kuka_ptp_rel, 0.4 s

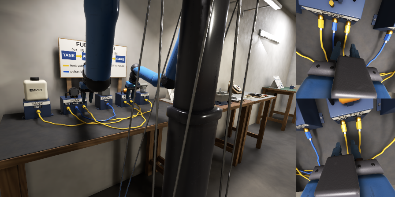R joints -3 14 90 -1 -85 3, 596 -193 963, 33 0 -94, 0 -100 0, 32. L joints -12 16 88 -4 -86 12, 595 120 962, 32 1 -95, 1 -100 0, 32. Torso joints 808. Base. Camera -409 412 1206, 77 -60 -21, -60 -80 6

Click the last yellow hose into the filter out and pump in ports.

R: PTP_REL {A1 -0.49, A2 -10.43, A3 18.00, A4 -0.15, A5 -7.73, A6 0.31}
L: PTP_REL {A1 -2.34, A2 -10.21, A3 18.19, A4 -0.69, A5 -8.29, A6 1.56}
